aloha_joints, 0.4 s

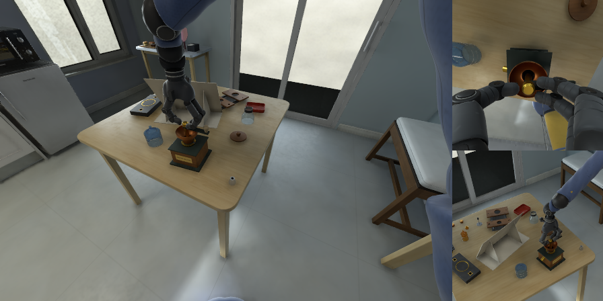R joints 138 -2 -131 101 -40 40 -57, 700 143 181, 0 0 -100, -35 -94 0, 28, tips 0 -26 158, 15 25 160, -15 24 160. Torso joints 454. Base. Camera 139 -3 554, 74 -2 -68, -3 -100 0
[2.416, -0.027, -2.283, 1.756, -0.702, 0.707, -0.989, 0.18, 0.000, -0.026, 0.158, 0.015, 0.025, 0.160, -0.015, 0.024, 0.160, 0.454, 0.000, 0.000, 0.000]

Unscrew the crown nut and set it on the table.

[2.329, 0.026, -2.164, 1.732, -0.891, 0.669, -0.226, 0.19, 0.000, -0.027, 0.158, 0.015, 0.025, 0.159, -0.015, 0.024, 0.160, 0.453, 0.000, 0.000, 0.000]
